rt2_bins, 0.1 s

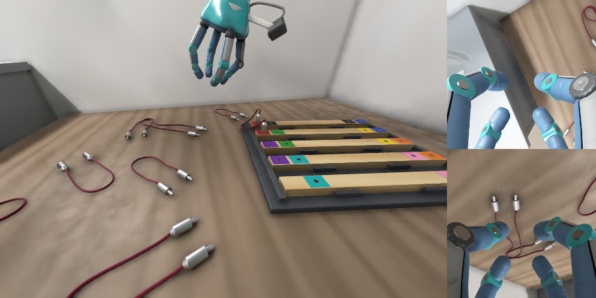R 523 0 156, 14 31 -94, -28 92 26, 34, tips 0 -24 123, 23 0 123, 0 23 123, -23 0 123. L 475 396 420, 49 12 -86, 42 -90 11, 35, tips 0 24 123, 24 0 123, 0 -24 123, -24 0 123. Base. Head -3 32. Camera 167 -4 198, 85 -4 -52, -5 -100 0

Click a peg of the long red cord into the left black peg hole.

0 133 135 118 131 126 131 186 128 128 128 128 128 128 128 128 128 128 128 128 126 142 130 131 124 135 184 128 128 128 128 128 128 128 128 128 128 128 128 128 128 128 128 128
